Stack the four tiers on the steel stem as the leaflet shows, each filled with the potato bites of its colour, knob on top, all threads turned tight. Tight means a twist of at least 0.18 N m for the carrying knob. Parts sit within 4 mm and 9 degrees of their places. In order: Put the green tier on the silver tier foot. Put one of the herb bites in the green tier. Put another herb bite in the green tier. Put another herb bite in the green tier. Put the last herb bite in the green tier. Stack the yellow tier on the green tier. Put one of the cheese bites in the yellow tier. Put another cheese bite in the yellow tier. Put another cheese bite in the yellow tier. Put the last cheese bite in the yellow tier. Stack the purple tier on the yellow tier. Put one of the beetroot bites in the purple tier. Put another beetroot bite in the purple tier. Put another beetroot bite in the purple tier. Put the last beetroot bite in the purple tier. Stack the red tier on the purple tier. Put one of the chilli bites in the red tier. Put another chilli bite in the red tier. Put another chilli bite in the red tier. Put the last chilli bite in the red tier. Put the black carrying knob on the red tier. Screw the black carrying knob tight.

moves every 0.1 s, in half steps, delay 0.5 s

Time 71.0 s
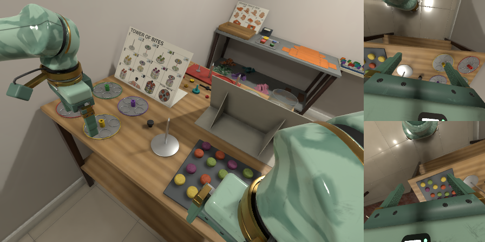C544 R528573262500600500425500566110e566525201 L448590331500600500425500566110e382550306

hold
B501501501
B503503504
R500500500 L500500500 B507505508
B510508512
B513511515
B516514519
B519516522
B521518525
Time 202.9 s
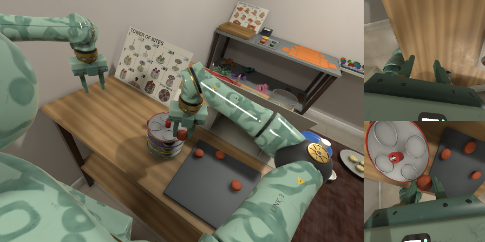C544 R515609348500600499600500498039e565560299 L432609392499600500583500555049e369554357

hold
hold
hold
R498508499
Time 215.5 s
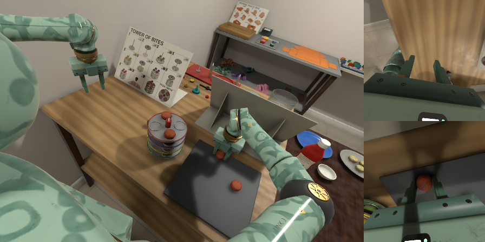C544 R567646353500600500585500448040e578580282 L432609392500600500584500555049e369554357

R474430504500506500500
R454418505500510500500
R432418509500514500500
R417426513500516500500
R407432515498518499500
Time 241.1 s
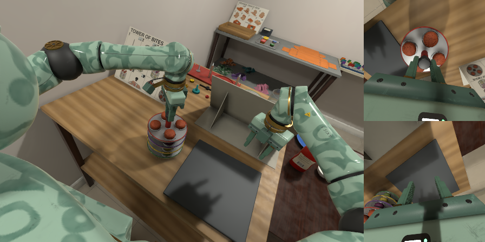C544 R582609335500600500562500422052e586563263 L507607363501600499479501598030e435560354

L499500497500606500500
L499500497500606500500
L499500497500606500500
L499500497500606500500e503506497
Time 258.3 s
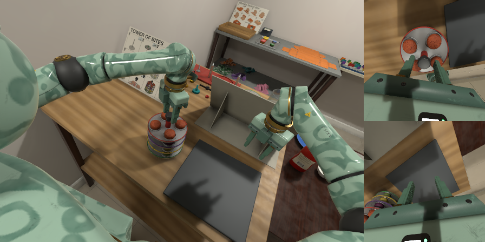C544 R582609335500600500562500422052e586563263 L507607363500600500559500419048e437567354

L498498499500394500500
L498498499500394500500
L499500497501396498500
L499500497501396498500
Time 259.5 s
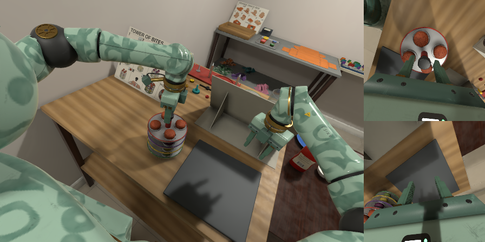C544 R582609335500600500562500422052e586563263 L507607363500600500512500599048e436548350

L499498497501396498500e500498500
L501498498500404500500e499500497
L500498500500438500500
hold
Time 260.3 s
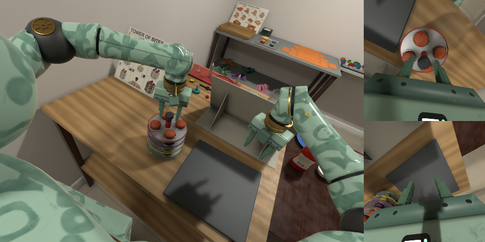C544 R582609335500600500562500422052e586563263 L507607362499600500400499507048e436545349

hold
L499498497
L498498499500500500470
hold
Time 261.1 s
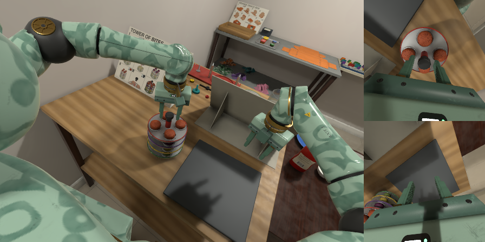C544 R582609335500600500562500422052e586563263 L507607362500600500400500503048e436545349

L498500499500584500500
L498500499499602502500
L498500499499606502500
L498502499499606502500
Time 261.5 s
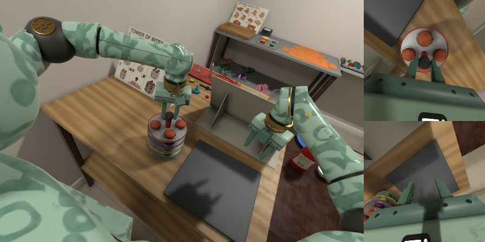C544 R582609335500600500562500422052e586563263 L507607362500600500400500503030e436545349

L500502500501606503500
L500502500501606503500
L500502500501604503500
L500502500502604501500
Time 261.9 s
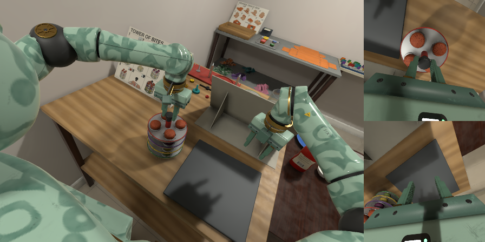C544 R582609335500600500562500422052e586563263 L507607362500600500415500552030e435549351

L500502500500606500500
L500500500500606500500
L501500498500606500500
L501500498500606500500
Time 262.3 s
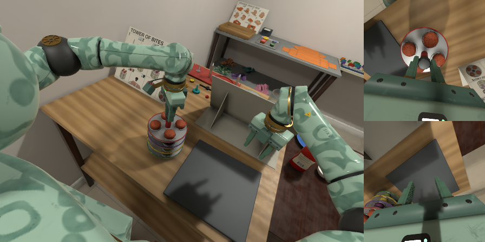C544 R582609335500600500562500422052e586563263 L507607363500600499487501599030e435558354

L501500498500606500500
L501500498500604500500
L502500496499606502500
L502500496499606502500
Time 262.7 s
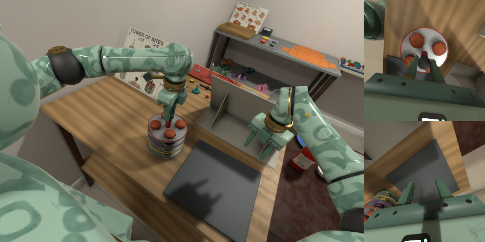C544 R582609335500600500562500422052e586563263 L507607363500600500562500579030e436565354

L502500496499606502500e510518492
L500500496499606502500e504506495
L500500496499606502500e501498498
L500500496501606503500e503498499
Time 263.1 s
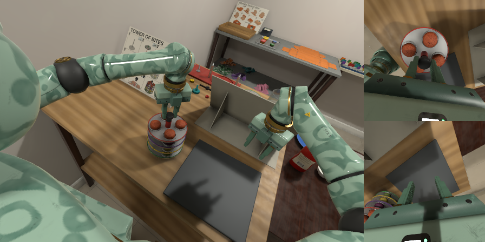C544 R582609335500600500562500422052e586563263 L507607363500600500599500511030e438571353

L500500496501606503500e503500497
L500500496501604503500e501500498
L499500497502606501500e500498500
L499500497501606503500
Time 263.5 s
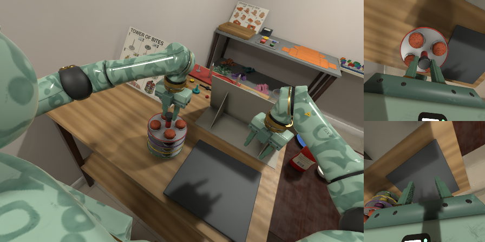C544 R582609335500600500562500422052e586563263 L507607363501600500583499445030e439574353

L499502497502598501500
L499500497500562500500
hold
hold
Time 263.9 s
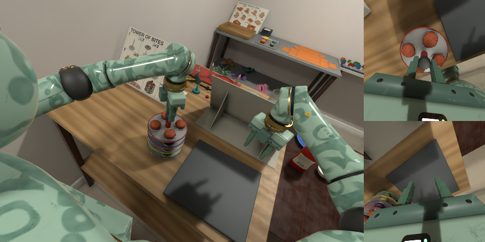C544 R582609335500600500562500422052e586563263 L507607363500600500519500402030e439574352

hold
L499500497500500500518
hold
hold
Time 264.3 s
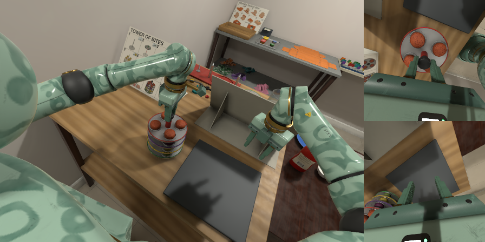C544 R582609335500600500562500422052e586563263 L507607363500600500454500411030e440576351

L500500500
hold
hold
hold
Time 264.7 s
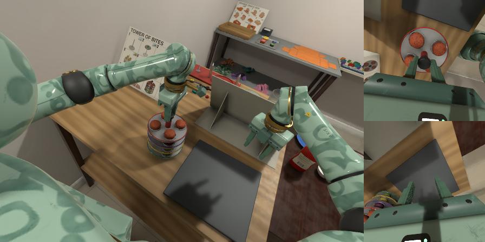C544 R582609335500600500562500422052e586563263 L507607363500600500454500411048e440577351

L498498499500456500500
L497496501502412501500
L497496501503394499500
L499496502501394498500
L499498502501394498500
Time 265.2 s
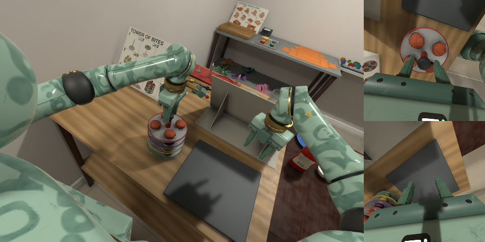C544 R582609335500600500562500422052e586563263 L507608363500600500454500411048e441577351

L498498499501396498500
L498498499501396498500
L498498499498394499500
L498498499498394499500
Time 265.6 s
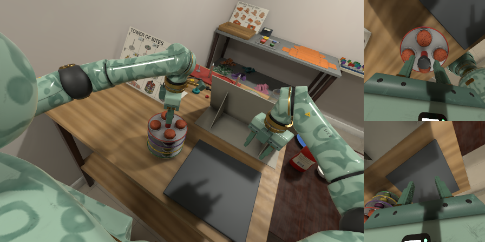C544 R582609335500600500562500422052e586563263 L507607363500600500504500400048e439572353

L498498499500394500500
L498498499501396498500
L498498499501396498500
L498498499500394500500
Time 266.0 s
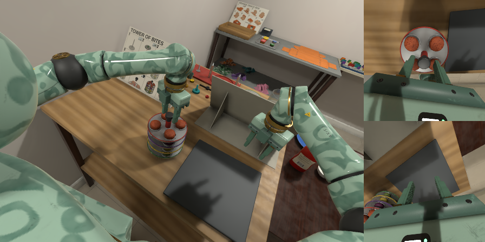C544 R582609335500600500562500422052e586563263 L507607363500600501574500433048e437565354

L498498499500394500500
L499498497500396500500e502466490
L499498497500394500500
L498498499501394498500
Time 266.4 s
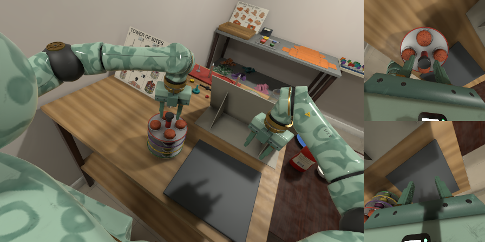C544 R582609335500600500562500422052e586563263 L507607363500600500600500506048e436559353

L500498500501394498500
L498498499501396498500
L499498497500396500500e502482490
L499498497498396499500e501496498
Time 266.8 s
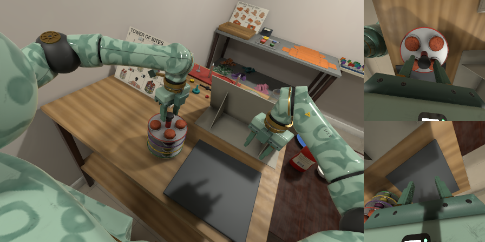C544 R582609335500600500562500422052e586563263 L507607363500600500566500575048e435552352

L501500498499394497500e499502502
L500500500501394498500e499502502
L499500497500394500500e503500499
L499498497500394500500e503496497
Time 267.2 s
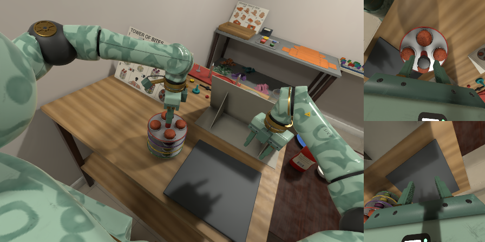C544 R582609335500600500562500422052e586563263 L507607363500600501483499599048e436545349

L499498497501402498500e501502503
L501498498501440498500
L500500500500478500500
hold
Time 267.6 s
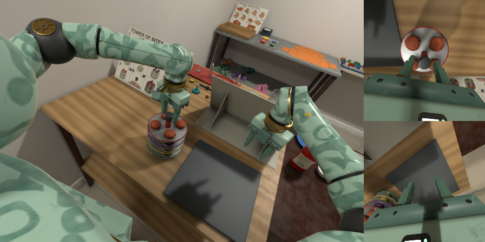C544 R582609335500600500562500422052e586563263 L507608363500600500424500565048e436545349

hold
L498498499500502500470
hold
hold
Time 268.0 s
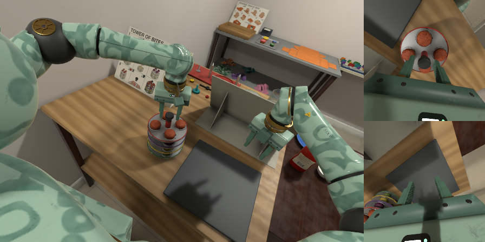C544 R582609335500600500562500422052e586563263 L507607362500600500400500505048e436545349

hold
L499498497500506500500
L499500497500544500500
L498500499500586500500
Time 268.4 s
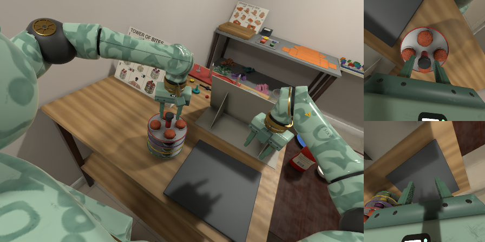C544 R582609335500600500562500422052e586563263 L507607362500600500400500503033e436545349

L498500499499606502500
L498500499499610502500
L498500499499608502500
L498500499499608502500
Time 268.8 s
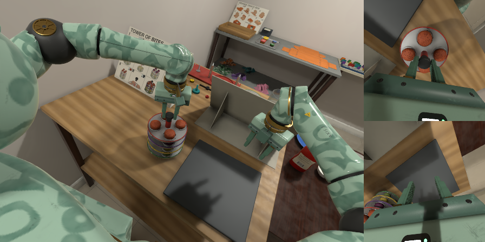C544 R582609335500600500562500422052e586563263 L507607362500600500400500505029e436545349

L498500499499610502500
L498500499499608502500
L500500500500608500500
L500500500500608500500
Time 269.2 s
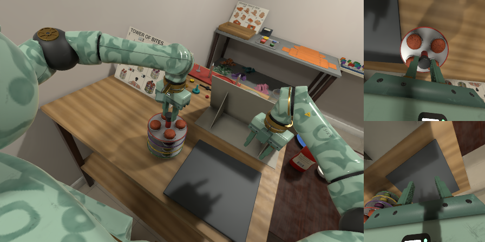C544 R582609335500600500562500422052e586563263 L507607363500600500436500577029e435554353

L500500500500608500500
L500500500499608502500
L500502500499610502500
L500502500499610502500
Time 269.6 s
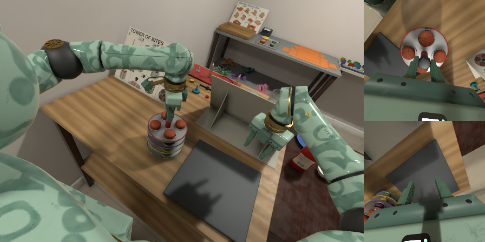C544 R582609335500600500562500422052e586563263 L507607363500600500502500600029e435559354

L501504498499608502500
L501504498499608502500
L501504498499610502500
L501506498499610502500e506512496
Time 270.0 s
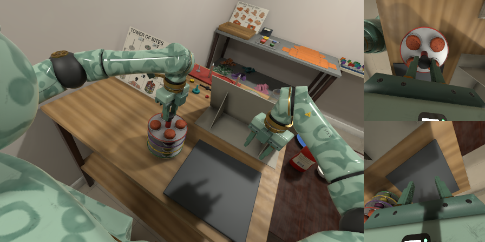C544 R582609335500600500562500422052e586563263 L507607363500600500574500567029e437566354

L501506498501608503500e503502497
L501508498501608503500e503504497
L501508498501608503500e503504499
L501508498501606503500e503504499
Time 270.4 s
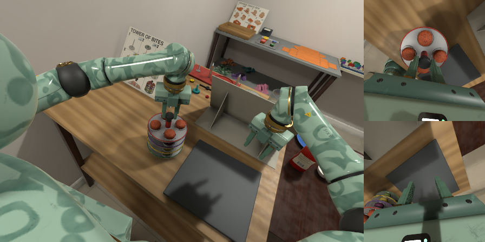C544 R582609335500600500562500422052e586563263 L507607363501600500598499482029e439574353

L501508498501588503500e501504498
L501508498502570501500e500502500
L501508498502562501500e500504500
L501508498502560501500
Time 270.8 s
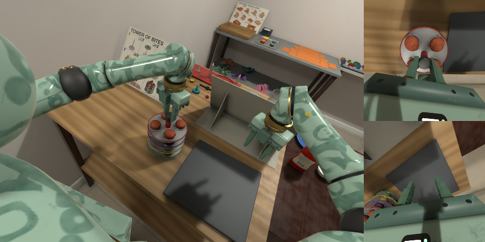C544 R582609334500600500562500422052e586563263 L507607363501600500554499416029e439574353

L501508498502560501500
L501508498502558501500
L501508498502538501500
hold
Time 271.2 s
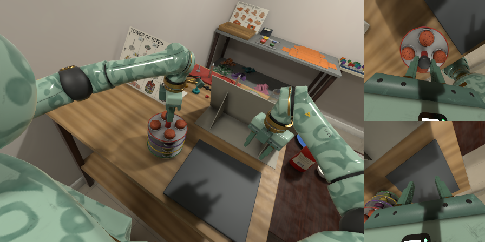C544 R582609334500600500562500422052e586563263 L507607363500600499496499400029e439574352

hold
L501508498500502500523
hold
hold
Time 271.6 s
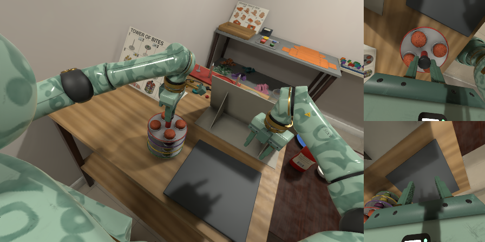C544 R582609334500600500562500422052e586563263 L507607363500600500457500410029e440576352

hold
L498494499
L498478499
L496458498
